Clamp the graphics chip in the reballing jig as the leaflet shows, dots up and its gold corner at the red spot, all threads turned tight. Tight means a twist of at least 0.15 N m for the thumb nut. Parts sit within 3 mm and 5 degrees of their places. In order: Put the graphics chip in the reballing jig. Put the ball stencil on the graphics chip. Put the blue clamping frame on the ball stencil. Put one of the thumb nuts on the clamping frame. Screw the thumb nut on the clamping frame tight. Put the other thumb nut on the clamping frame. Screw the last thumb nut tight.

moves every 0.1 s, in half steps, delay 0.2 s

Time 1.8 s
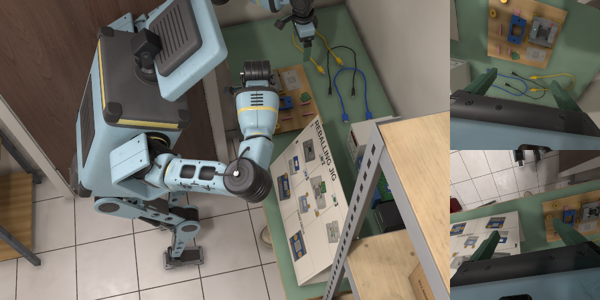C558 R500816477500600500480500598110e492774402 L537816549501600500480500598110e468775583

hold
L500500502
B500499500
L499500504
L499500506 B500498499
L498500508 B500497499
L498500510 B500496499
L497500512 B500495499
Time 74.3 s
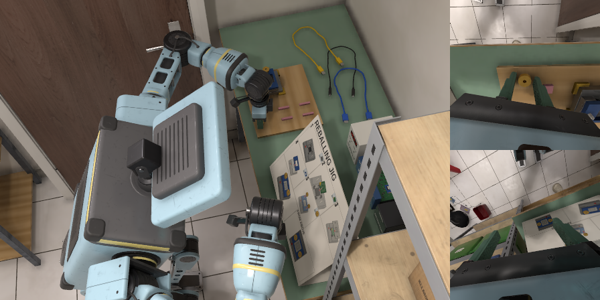C558 R503816373500600500498500600110e481774301 L501871513501600500506500600035e433812551

L498500500500500500485
hold
L500500500
hold
hold
L500500500500500500495
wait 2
L502486504500492500500
L503476510500478500500
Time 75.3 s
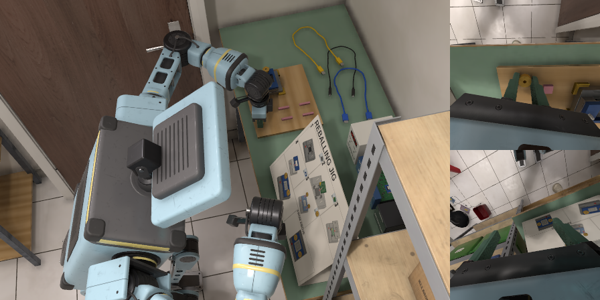C558 R503816373500600500498500600110e481774301 L501871513501600500506500600024e433812551

L508474525500450500500
L512482537500424500500
L513484543500410500500
L513484545502406500500
L513484547502404500500
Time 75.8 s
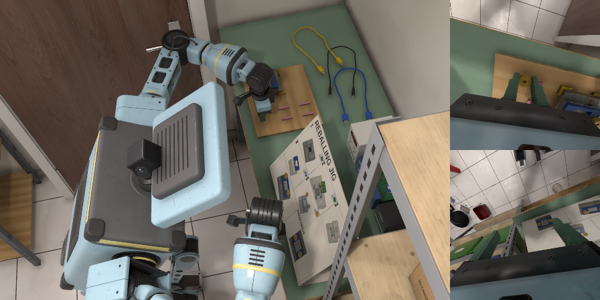C558 R503816373500600500498500600110e481774301 L502866518501600500471500596024e432811551

L515486547500404500500
L513486545500404500500
L513486545502404500500e500488502
L513484545502404500500e500488500
L515482545500404498500e506496498
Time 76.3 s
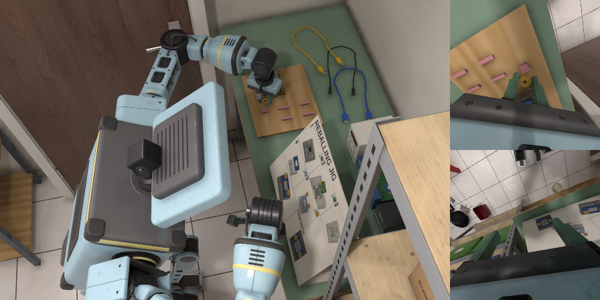C558 R503816373500600500498500600110e481774301 L506862531500600500405500530024e432810552

L513486545500406498500
L513486545502408500500
L514488541502414500500
L512490535500426500500
L507500524500450500500
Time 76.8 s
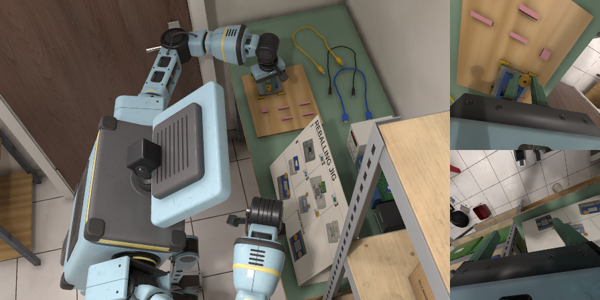C558 R503816373500600500498500600110e481774301 L510858543500600500416500446024e433809551

L503508512502474498500
L502508504502490498500
L500504502500496500500
hold
L500500500
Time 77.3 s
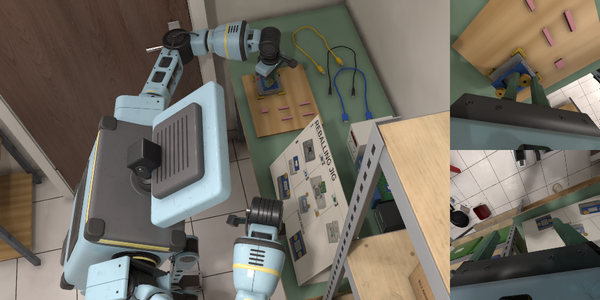C558 R503816373500600500498500600110e481774301 L511858548501600501438501422024e434810551

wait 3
L500502500
L500506498
L500510498
L500512500
L500512500
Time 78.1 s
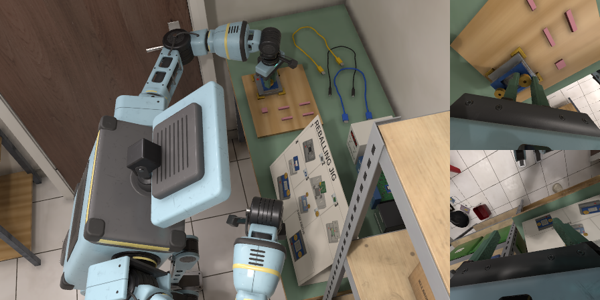C558 R503816373500600500498500600110e481774301 L511859548500600500438500422024e434810551

L498510500
L498508502
L500500500
hold
hold
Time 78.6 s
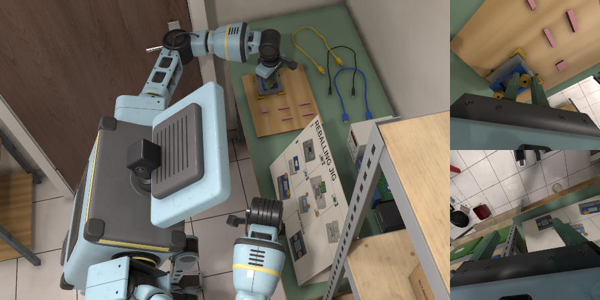C558 R503816373500600500498500600110e481774301 L511861547501600500438501422024e434810551

hold
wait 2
L498500502500550500500
L498500502500600500500
L500500502500620502500
L500500502500620502500
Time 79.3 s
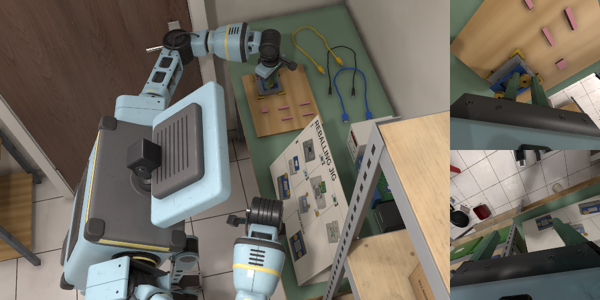C558 R503816373500600500498500600110e481774301 L511861547501600500428501431024e434810551

L500500502500620500500
L500500502500620500500
L500500502500620502500
L502500502500620502500e502494500
L502500502500620500500
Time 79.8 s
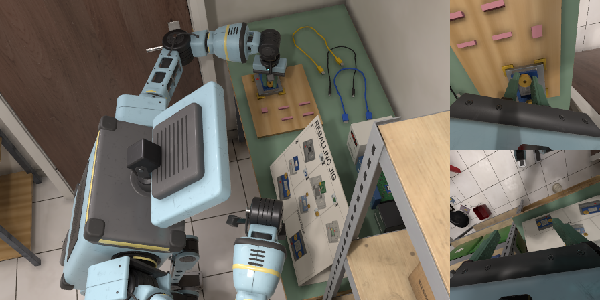C558 R503816373500600500498500600110e481774301 L511861547501600501406501534024e433811551

L502500502500620500500
L502500500500620500500
L502500500500620500500
L502500500500620500500
L502500500500620500500
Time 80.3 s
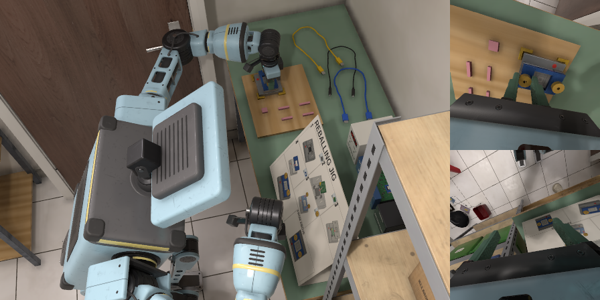C558 R503816373500600500498500600110e481774301 L511861548501600500489500599024e433810551

L502500498500620502500
L502500498500622502500e502494500
L502500498498620502500
L502500498498620500500
L502500498498620500500
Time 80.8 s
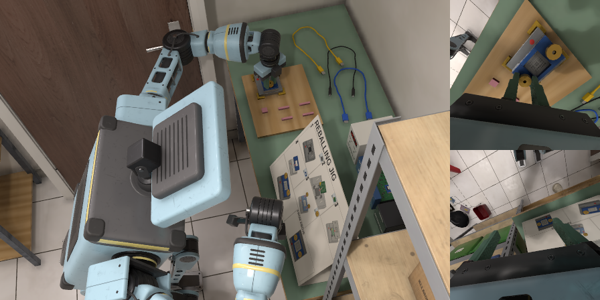C558 R503816373500600500498500600110e481774301 L511861548500600501584499554024e433810551

L500500498500622500500
L500500498500622500500
L500502498500620502500
L500502498500620502500
L500502498498612502500
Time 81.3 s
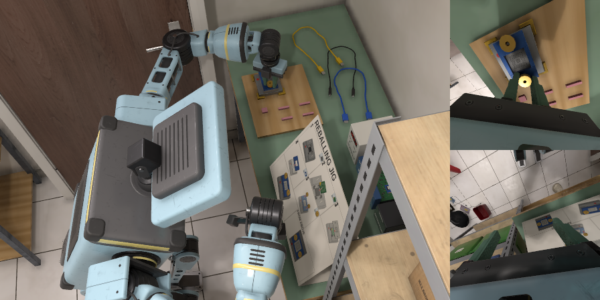C558 R503816373500600500498500600110e481774301 L511861548501600501586500448024e433810551

L498500498498570502500
L498500498500526500500e498492502
hold
hold
hold
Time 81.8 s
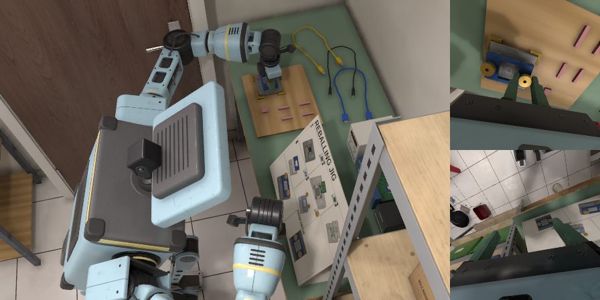C558 R503816373500600500498500600110e481774301 L511861548501600500527500404024e434810551

L498502500500500500510
L498502500500500500507
hold
hold
hold
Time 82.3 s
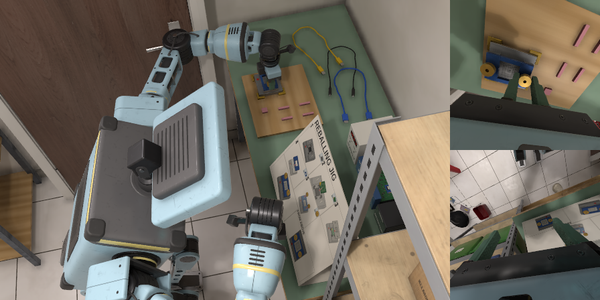C558 R503816373500600500498500600110e481774301 L511861548501600501526500403024e433810551

L500500500
L500498500500490500500
L500498500500450500500
L500500500500408500500
L500502500500388500500
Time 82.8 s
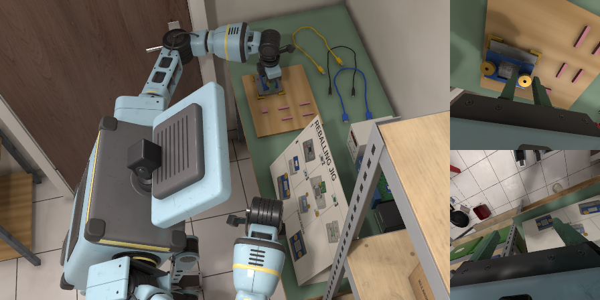C558 R503816373500600500498500600110e481774301 L511861548501600500541500409031e433810551

L500500500500382500500
L500500500500382500500
L500500500500382500500
L500500500500382500500
L500500500502382500500e500494500
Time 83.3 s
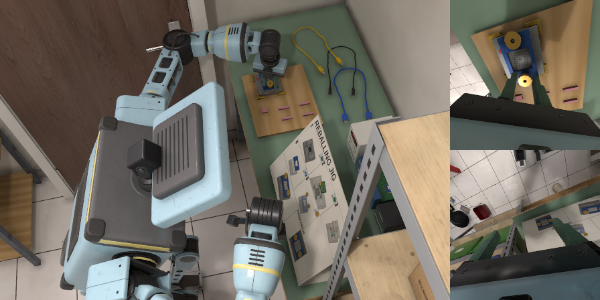C558 R503816373500600500498500600110e481774301 L511861548501600500600499491031e434811551

L500500500502382500500
L500500500500382498500
L500502500500382500500
L500500500500382500500
L500500500500382500500
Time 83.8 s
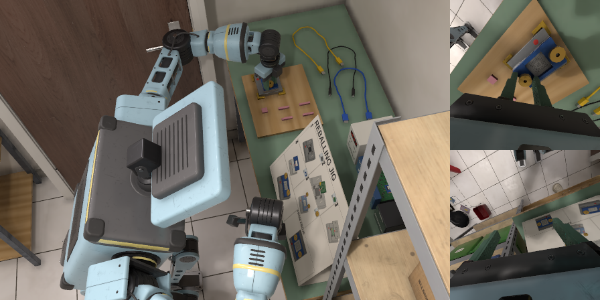C558 R503816373500600500498500600110e481774301 L511861548501600500553499585031e433810551

L500500500500382498500
L500500500500382500500
L500500500500382500500e502496500
L500500500500382500500
L500498500500384498500
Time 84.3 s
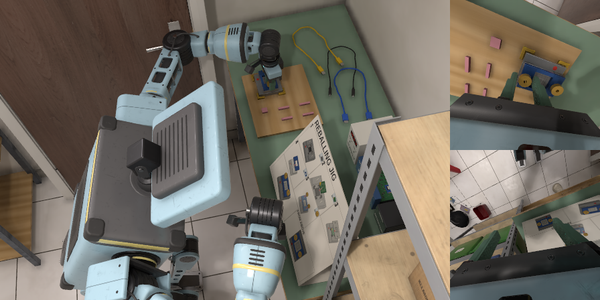C558 R503816373500600500498500600110e481774301 L511861548500600500459500591031e433811551

L500500500500382500500
L500500500500382500500
L500500500502382500500
L500500500502382500500e502496500
L500500500500384498500
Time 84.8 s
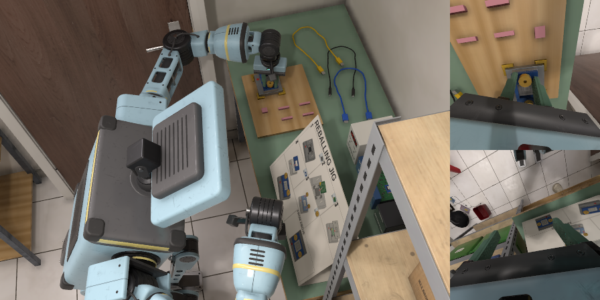C558 R503816373500600500498500600110e481774301 L511861548500600500400500506031e434811551

L500500500500390498489
L500500500500430500500
hold
hold
L500500500500508500494
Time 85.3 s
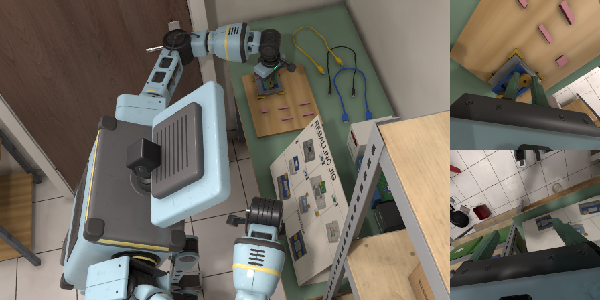C558 R503816373500600500498500600110e481774301 L511861548500600500430500429025e434811551

L500500500500548500500
L500500500500592500500
L500500500500614500500
L500500500500618500500
L500500500500618502500e504496500
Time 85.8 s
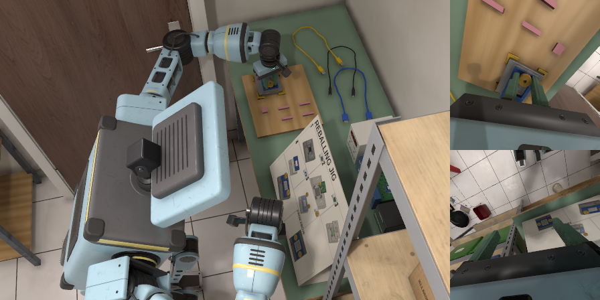C558 R503816373500600500498500600110e481774301 L511861548501600501403501477025e433811551

L500500500500618502500
L500500500500618502500
L500500500500616502500
L500500500500618502500
L500500500500618502500
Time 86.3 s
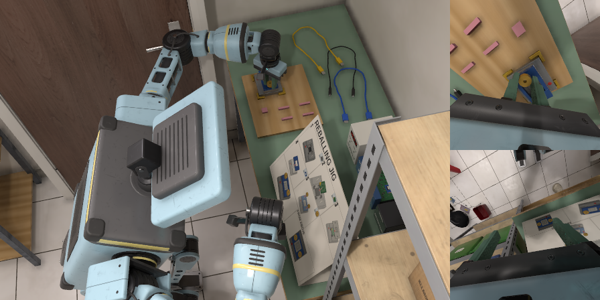C558 R503816373500600500498500600110e481774301 L511861548501600501435500576025e433811551

L500500500500618500500e502496500
L500500500500618500500
L500500500500618502500
L500500500500616502500
L500500500498618500500
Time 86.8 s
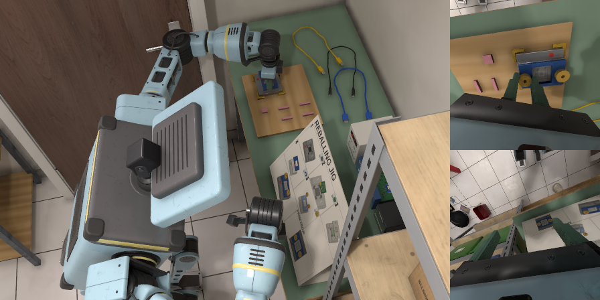C558 R503816373500600500498500600110e481774301 L511861548501600501527499596025e433810551

L500500500498618500500
L500500500500618502500e504496500
L500500500500618502500
L500500500500618500500
L500500500500618500500
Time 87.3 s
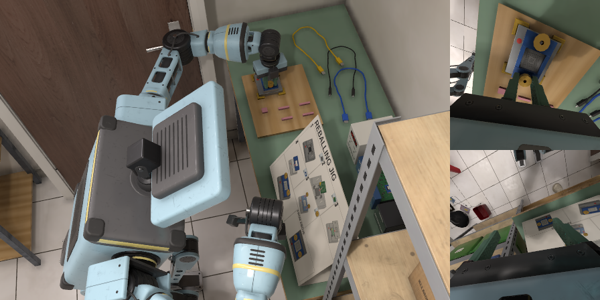C558 R503816373500600500498500600110e481774301 L511861548500600500598500521025e433810551

L500500500500618500500
L500500500500618500500
L500502500500618502500
L500502500500610502500e502494500
L500500500500570500500
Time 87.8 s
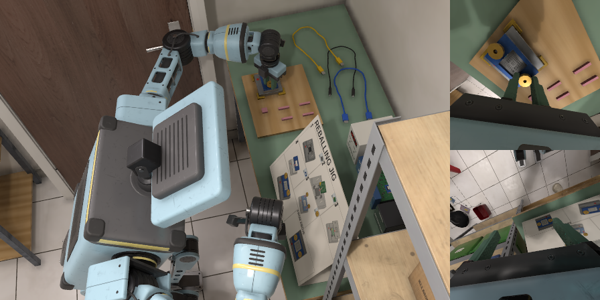C558 R503816373500600500498500600110e481774301 L511861548501600500564500423025e433811551

hold
L500500500500504500500
hold
L500500500500500500510
L500500500500500500507
hold
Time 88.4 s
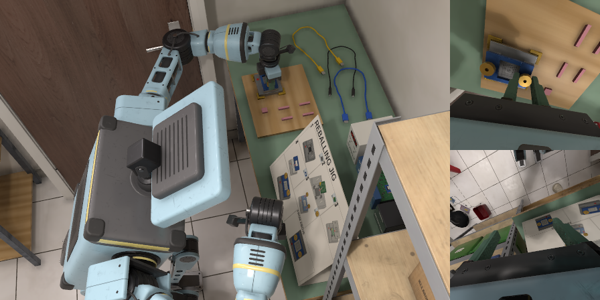C558 R503816373500600500498500600110e481774301 L511861548500600500527500404025e433810551

hold
L500500500500492500500
L500500500500452500500
L500500500500408500500
L500500500500386500500
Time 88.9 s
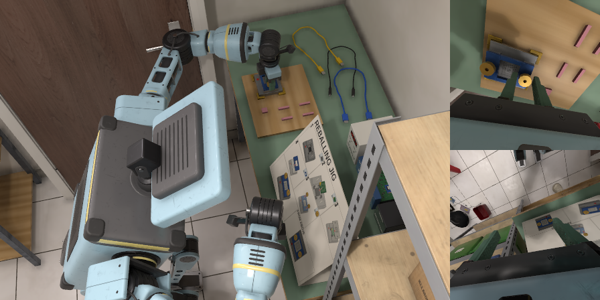C558 R503816373500600500498500600110e481774301 L511861548500600500529500404032e433810551

L500500500500382500500
L500500500500382500500
L500502500502382500500
L500500500502382500500
L500500500500382498500e498494502
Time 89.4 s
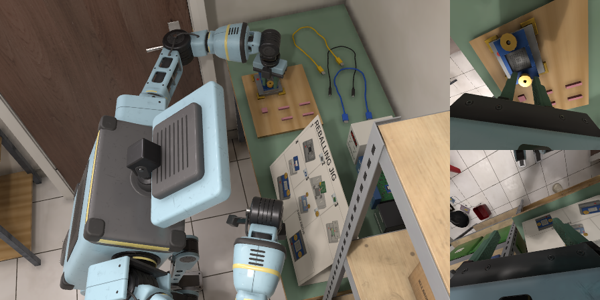C558 R503816373500600500498500600110e481774301 L511861548500600500598500481032e434811551

L500500500500382498500
L500500500500382500500
L500500500500382500500
L500500500500382500500
L500500500500382500500
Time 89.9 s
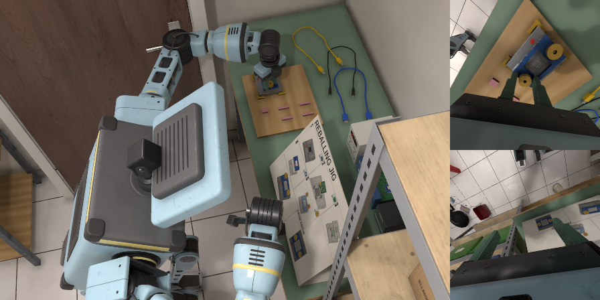C558 R503816373500600500498500600110e481774301 L511861548501600500570499571032e433810551

L500500500500382500500
L500500500500382500500
L500500500500384500500e502496500
L500500500502384500500
L500500500502382498500
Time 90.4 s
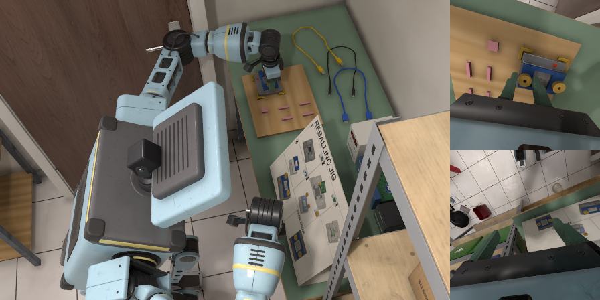C558 R503816373500600500498500600110e481774301 L511862548500600500459500591032e434811551

L500502500500382498500
L500500500500382498500
L500500500500382500500
L500500498500382500500e502494500
L500500500500382500500
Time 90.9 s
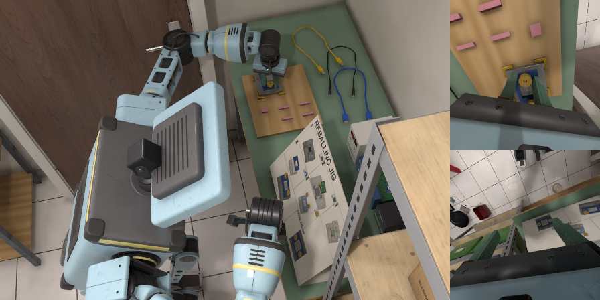C558 R503816373500600500498500600110e481774301 L511862548501600501401501516032e433811551

L500498500500390498488
L500500500500430500500
hold
L500500500
L500500500500508500493
